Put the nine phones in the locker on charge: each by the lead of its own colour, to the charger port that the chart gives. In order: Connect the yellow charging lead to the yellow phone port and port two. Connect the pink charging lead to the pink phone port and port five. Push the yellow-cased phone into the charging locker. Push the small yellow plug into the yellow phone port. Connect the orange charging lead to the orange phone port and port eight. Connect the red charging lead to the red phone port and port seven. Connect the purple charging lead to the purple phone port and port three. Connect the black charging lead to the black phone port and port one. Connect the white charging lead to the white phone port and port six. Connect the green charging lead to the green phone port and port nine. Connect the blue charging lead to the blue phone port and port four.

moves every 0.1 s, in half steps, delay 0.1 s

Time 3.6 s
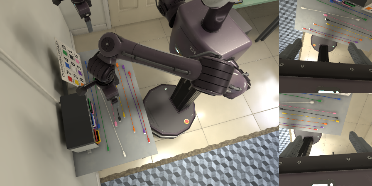C568 R441691413501600500450501587110e504615458 L477688321500600500450500587110e555616309

hold
hold
R502500498
L498506502500502500500
L495514505500506498500
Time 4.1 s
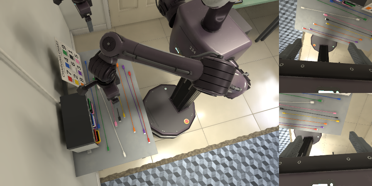C568 R443690413500600500450500587110e504615459 L478687321500600500450500587110e555615309

R502498500 L498522508502508498500
L502530511504512501500
L503536515504516501500e480528479
L500546518506520501500e472536477
L495554523508522502500e472540477
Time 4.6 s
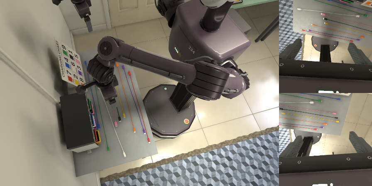C568 R442690414500600500450501587110e504615459 L476694324501600502459499591110e552619306

L493560529508524502500e471544475
L494562536509526504500e472550471
L497564540513528507500e473558465
L498564545514530509500e476566464
L497562549516528512500e477570466
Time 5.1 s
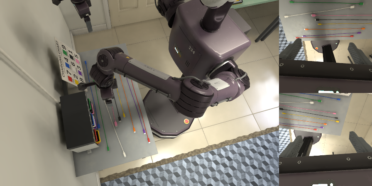C568 R442690414500600500450501587110e504615459 L474713334499599512485488598110e544635295

L495560550517526516500e479576466
L494556552516524518500e484584463
L494550552518522521500e487590466
L491544549517520522500e493596470
L490538545517514524500e500596471
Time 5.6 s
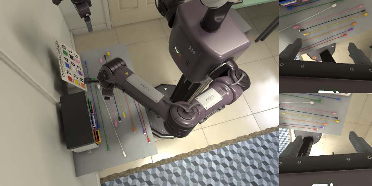C568 R442690413500600500450501587110e504615459 L471727347489596527509474596110e541653287

L488534536517508524500e507596471
L486528526517506526500e518598475
L485524513515500526500e526600477
L484522498511494525500e531596482
L483522484507490524500e535596490
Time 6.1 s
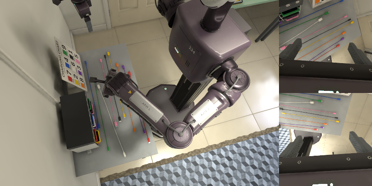C568 R442690414500600500450501587110e504616459 L466737355468585542524464590110e547685278

L486522472503486523500e543592491
L489526458499482520500e548586495
L494528445496480518500e552580498
L501532434493478513500e555572500
L508536428490478510500e557564503
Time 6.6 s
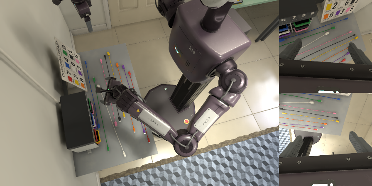C568 R442690414500600500450501587110e504616459 L462744346448577537518468593110e558704277

L514538423488478508500e558558505
L520540421487476505500e556552507
L527540420484478500500e554544506
L532538423484480498500e552536508
L535536426484480496500e550530507
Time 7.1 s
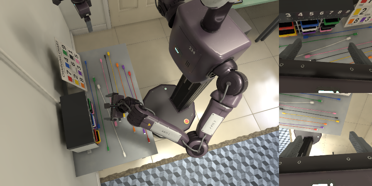C568 R442690413500600500450501587110e504616459 L466755325438577515499480598110e574719278

L538532431484482496500e545526508
L539528439487484495500e539522507
L536524449487488495500e533516508
L533520456489490495500e527512506
L526516465491492496500e519510504
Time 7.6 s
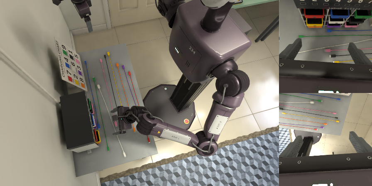C568 R442690413500600500450501587110e504615459 L476764307441581495484494598110e587726280

L520512474493494496500e511506505
L514506485497496497500e505502503
L508502494e502502502
hold
hold
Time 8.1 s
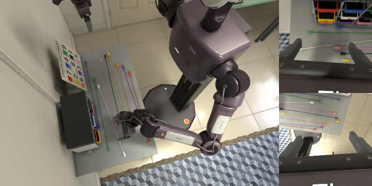C568 R442690413500600500450500587110e504615458 L481767301444582488479500598110e591728281

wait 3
L504498501
hold
L504498499
hold
hold
L502498500
R502502502
R498508508
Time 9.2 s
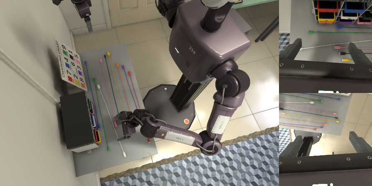C568 R442690414500600500450500587110e504616459 L481767301444582488479500598110e591728281

R493516513498502502500
R488526518495502505500
R484536525495502505500
R481546529492502506500
R479556528492502506500
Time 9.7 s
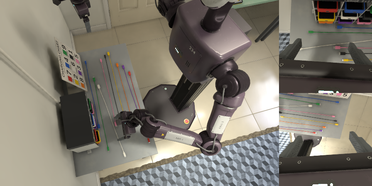C568 R437699419497600495451503587110e502622466 L481766301444582488479500598110e591728281

R480564526490504508500
R480576524488506509500
R483584521488506509500
R489592514488508509500
R493598505485508511500
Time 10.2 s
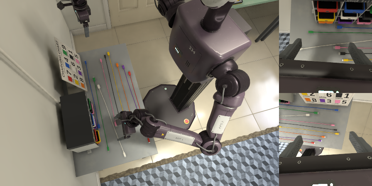C568 R432719425490598486455508589110e500634476 L481766301444582488479500598110e591728281

R499602496483508512500e498592547
R504600491486506515500e501598541
R509598488492502517500e505598534
R515594481497498520500e505600524
R522590468499496520500e510604519
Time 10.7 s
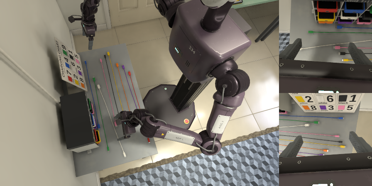C568 R432750422475594475457512590110e501664489 L481766301444582488479500598110e591728281

R529582455500496518500e511606507
R535572444500496518500e512606501
R538560431498496518500e514604493
R543550428499498514500
R545536422499498514500
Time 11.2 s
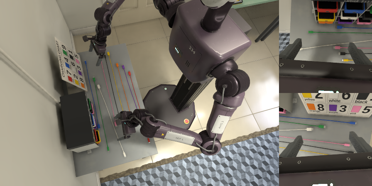C568 R441769406462588473453506588110e504691489 L481766301444582488479500598110e591728281

R545524420499496514500
R545514422499496512500
R543506428500498508500
R540500433500498508500e511568461
R536496441500498508500
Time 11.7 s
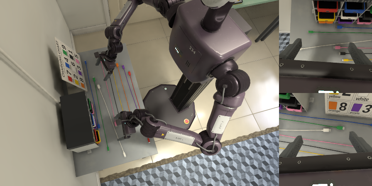C568 R452773385453584472450502587110e507711480 L481766301444582488479500598110e591728281

R534494452499498506500
R527490461499498504500
R521492472
R515494481500500502500
hold
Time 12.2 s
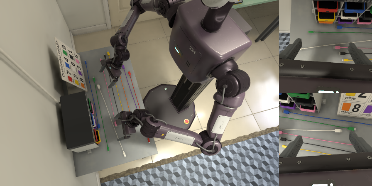C568 R458772376451582471449500586110e507718475 L481766301444582488479500598110e591728281

R504498499
R502498500
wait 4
R504498501
hold
hold
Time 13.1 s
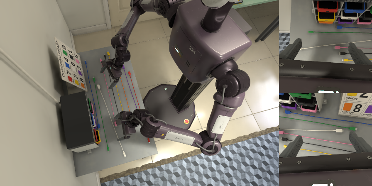C568 R459772375451582471449500586110e508719474 L481766301444582488479500598110e591728281

hold
R501504515500508500460 L505506507500490500460
R500508529500518500460 L507514514500478500460
R499512539500528498460 L507520522500470498460
R499516547500532498460 L508524527500466498500
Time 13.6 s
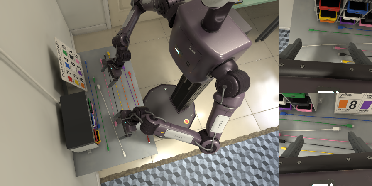C568 R458773380448583478461500592090e510719476 L482769304447583480465500594097e590731284

R499520551500534498460 L508526527500464498460
R499520551502536498460 L507526524500464498460
R499520549502536498460 L507526524500464498460
R499518549500536498500 L509524525500462500467
R499518549500536498500 L509524525500462500500
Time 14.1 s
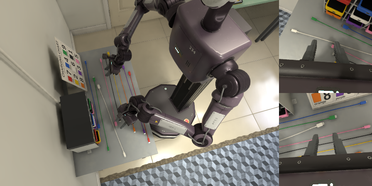C568 R457779394446584496493500600021e516721478 L483777311458584464435500576025e584734291

R501518551500536498500 L509526525500464498500
R499518549500536498500 L509526525500464498500
R499518549500536498500 L509526525502464500500
R499518549500534500500 L509526525502464500500
R499518549500534500500 L509526525502464498500
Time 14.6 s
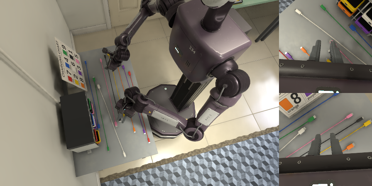C568 R456784407449585513524500597021e523725477 L484784317473584454414500551021e577736297

R499516549500536498500 L509524525502464498500
R499518549498536498500 L509526525502464500500
R499518547498536498500 L509526525502464500500
R499518549500536498500 L509526525502464500500
R499518549500534500500 L509530525502464500500
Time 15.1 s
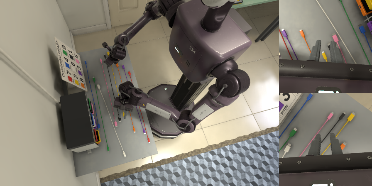C568 R455790422459586530558500581021e532730474 L486792325492585449401500515021e569737309

R501518549498534500500 L509532525502464500500
R499518549498536500500 L509536525502464500500
R499518549498536498500 L507538524502464500500
R499522549498534498500 L508538520502468500500
R499526547500534500500 L506532518502474500500
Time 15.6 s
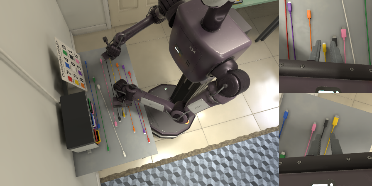C568 R454796435471588539580500560021e537733471 L487802331509586450401500483021e563737318

R499528549500536500500 L506520510502484500500
R499530549498536500500
R500528543498532500500
R503524533498524500500
R502514519500514502500
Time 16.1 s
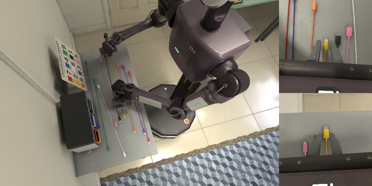C568 R453805449487588545595499530021e538737465 L488805333514587452404501474021e561736323

L502498500
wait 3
R502498500
hold
L502498498
hold
hold
R502496498 L502498498
Re497514493 Le496508499
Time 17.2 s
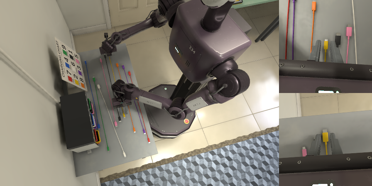C568 R453806449487588545596500528021e538737466 L488805333513587452403501474021e561736323

Re500528490 Le498520498
R502496500e505536489 Le501530496
Re507538487 Le501530496
R502498498e507538489 Le499530496
Re504532491 Le498526498
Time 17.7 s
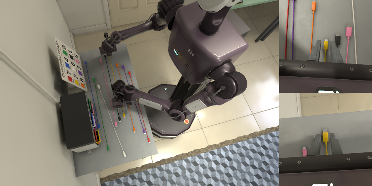C568 R453805449487588545596500528021e540745463 L488805333513587452403500474021e562744321

R502500500e502524492 L502500498e498518502
L502500498e496506501
Le496500501
hold
hold
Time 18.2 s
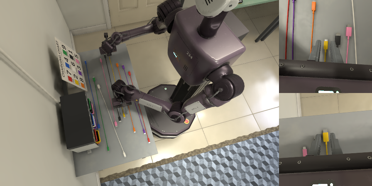C568 R453805449487588545596500528021e540749463 L488805333513587452403500474021e562747321

R502512498 L502508498492504498500
R502524498 L500516500486508497500
R502526500 L498520502484510498500
R502524500 L498522502484510498500
R502518498 L500522498490506500500
